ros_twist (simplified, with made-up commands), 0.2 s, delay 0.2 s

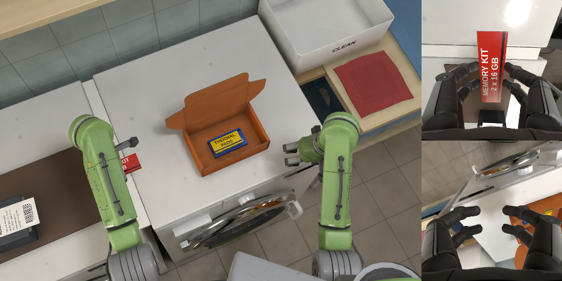R 479 -208 119, 14 11 -98, -3 99 11, 34, tips 19 -25 130, 18 25 130, -18 25 130, -18 -25 130. L 483 311 118, 0 1 -100, -94 -33 -1, 40, tips 18 28 146, 18 -28 146, -18 -28 146, -18 28 146. Base. Camera 89 81 1274, 37 -3 -93, -8 -100 0

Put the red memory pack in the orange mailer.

right_twist: {linear: {x: 0.000, y: 0.000, z: 0.000}, angular: {x: 0.00, y: 0.00, z: 0.00}}
right_gripper: {position: 0.034}
right_thumb: {thumb_x: 0.000, thumb_y: 0.000, thumb_z: 0.000}
right_index: {index_x: 0.000, index_y: 0.000, index_z: 0.000}
right_middle: {middle_x: 0.000, middle_y: 0.000, middle_z: 0.000}
right_ring: {ring_x: 0.000, ring_y: 0.000, ring_z: 0.000}
left_twist: {linear: {x: 0.018, y: -0.229, z: -0.005}, angular: {x: 0.00, y: 0.00, z: 0.00}}
left_gripper: {position: 0.025}
left_thumb: {thumb_x: 0.000, thumb_y: 0.000, thumb_z: 0.000}
left_index: {index_x: 0.000, index_y: 0.000, index_z: 0.000}
left_middle: {middle_x: 0.000, middle_y: 0.000, middle_z: 0.000}
left_ring: {ring_x: 0.000, ring_y: 0.000, ring_z: 0.000}
cmd_vel: {linear: {x: 0.000, y: 0.000}, angular: {z: 0.00}}
